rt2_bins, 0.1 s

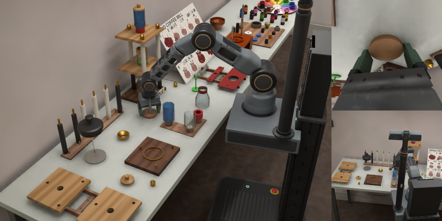R 581 46 845, 10 -15 -98, 85 53 0, 80. Base. Camera -12 1627 2006, 25 -78 -57, -96 -29 -3

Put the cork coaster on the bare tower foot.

0 128 128 128 128 128 128 68 128 128 128
